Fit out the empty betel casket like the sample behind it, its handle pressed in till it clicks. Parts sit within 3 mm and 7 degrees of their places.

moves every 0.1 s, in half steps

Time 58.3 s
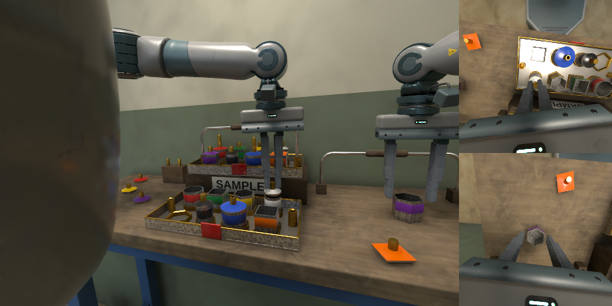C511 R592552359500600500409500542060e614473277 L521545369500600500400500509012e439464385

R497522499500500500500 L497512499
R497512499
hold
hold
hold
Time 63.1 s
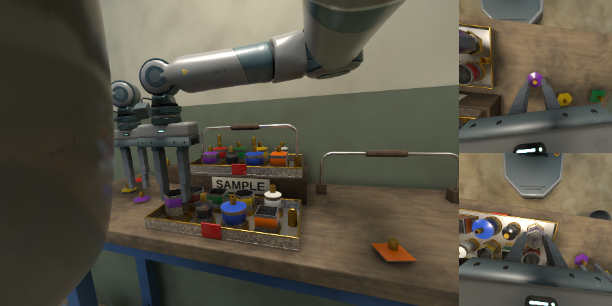C511 R465548370500600500406500535045e548473359 L429552405500600500400500509031e348466386

hold
hold
R503498496 L503498496
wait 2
R500506496 L501506497
R500514496 L501516497
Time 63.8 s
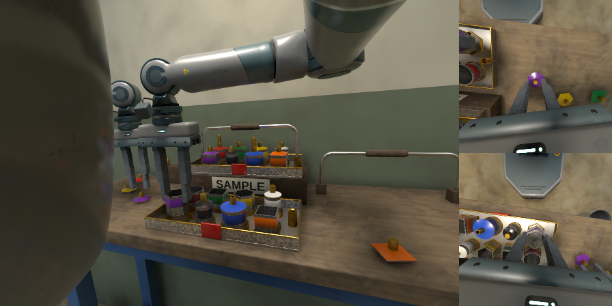C511 R465548370500600500406500535045e549473359 L429552405500600500400500509031e348466386

R500522496500498500500 L502524499
R501524497 L502528499
R501522497 L502524499
R501518497 L501518497
L501510497
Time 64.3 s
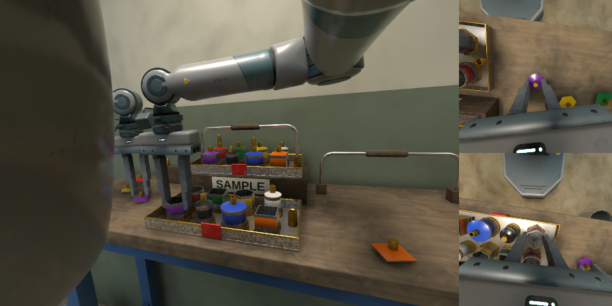C511 R465553369500600500406500534045e549476359 L429557405500600500400500509031e349469386

hold
R501500497500500500500
hold
hold
R503500496500500500510 L501498497500500500469
hold
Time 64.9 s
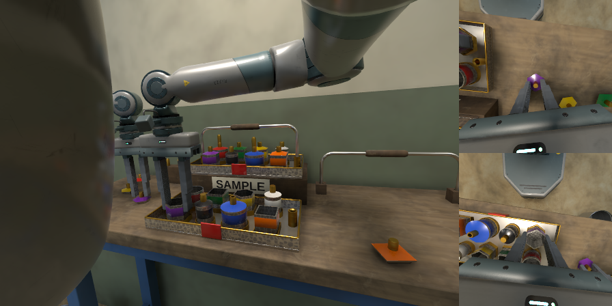C511 R465554369500600500406500534049e548476359 L429558405500600500400500509013e349470386

hold
hold
R502494499
R502472499
R503446498
R517416490
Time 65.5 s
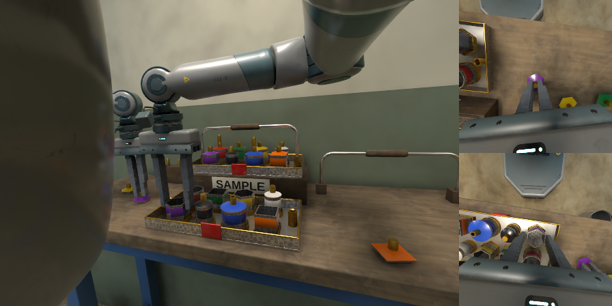C511 R466551369500600500406500534055e549475359 L429558405500600500400500509012e348470386

R538400481500500500476
R571408467
R600428458e597448448 L502496499
R620458449 L506482494
R632482445 L512466489
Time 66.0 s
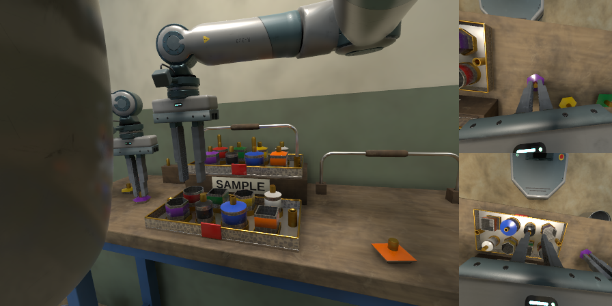C511 R479535364500600501406500534031e563464352 L429558405501600500400501509012e349470386

R637500442 L525452475501502502500
R637512442 L539450460499504503500
R637520442 L552452446498506501500e541470516
R636524440 L562456438498506501500
R636526440e612520369 L566464434500506500500
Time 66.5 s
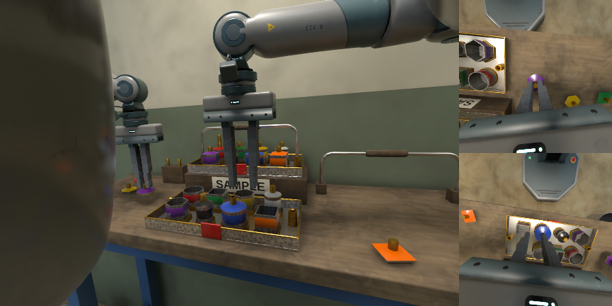C511 R506537353500600500406499534031e588466331 L437549398500600500401500512012e354464388

R636526440e603516356 L568468433500506500500
R634526441e594514352 L569472430500506500500
R635528443e586518342 L569476430500506500500
R634524444e574516337 L569476430500506500500
R633526442e564514332 L569478430500506500500
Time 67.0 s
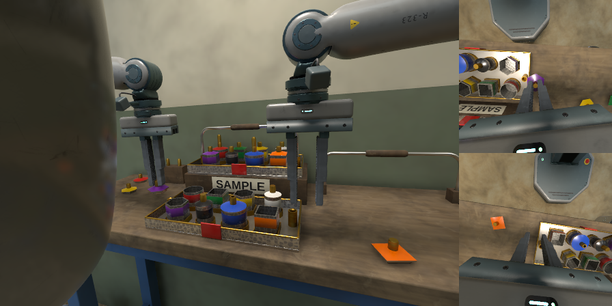C511 R534543342499600500406499534031e608470300 L451543384499600500401499516012e368460392

R629528444 L567482431497506499500
R623528445 L563484433497506499500
R609528453 L554492440
R590528461 L545498450500504500500
R562526472 L531504465
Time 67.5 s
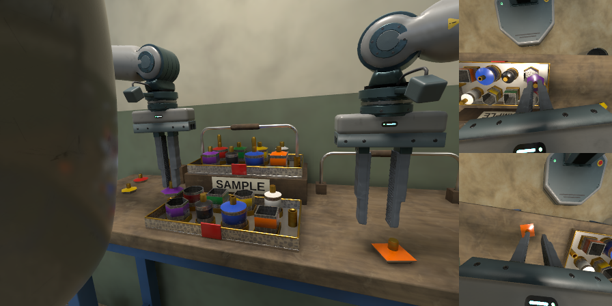C511 R558549332499600500406499534031e615472270 L463541372499600500402499519012e383459395

R536522482 L518508479
R516514491
L501504497
hold
hold
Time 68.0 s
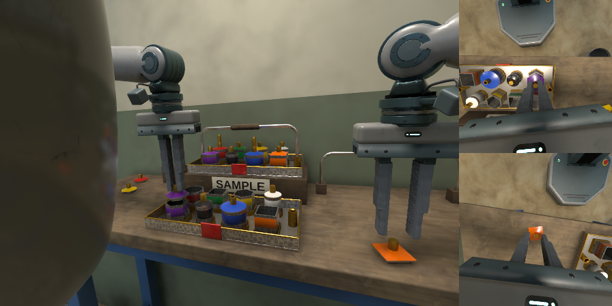C511 R563552330500600500406500534031e616473264 L466542369499600500402499520012e387460395

hold
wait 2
L495498498
R494498501 L493498499
hold
hold
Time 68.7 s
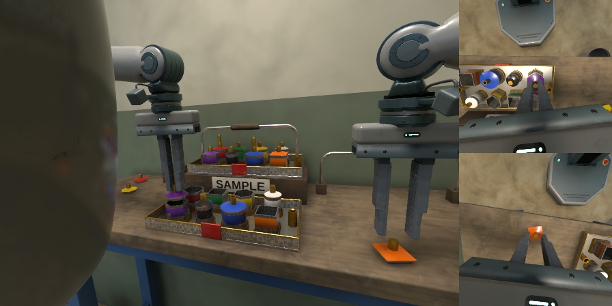C511 R562552330500600500406500534031e616473265 L465542370499600500402499520012e386460395

hold
hold
R496506497 L499506498501502497500
R497516499 L498514497
R497524499 L496518497
R497526499 L496520497
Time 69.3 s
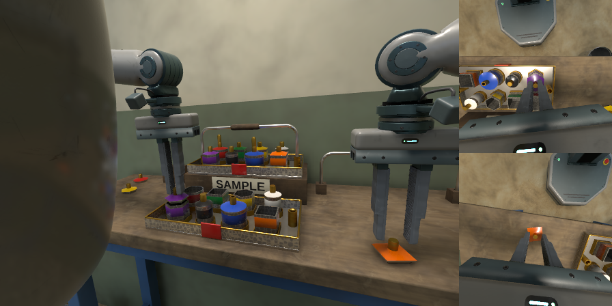C511 R562555330500600500406500534031e616474265 L465544369500600500402500521012e386461395

R499524498 L497516499500502500500
R499518498500500500500 L499512498
L499506498
R497504499
hold
